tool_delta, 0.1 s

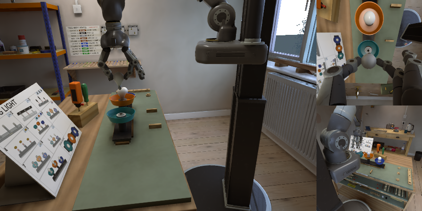R -171 184 861, 0 100 0, 99 0 10, 38, tips 0 -33 176, 30 99 175, 0 28 178, -30 95 176. Base. Camera 476, -1 35 94, 100 3 0

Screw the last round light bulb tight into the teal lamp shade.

R480495549500500484485t500514496i500500500m500482494r500500500 B500500500
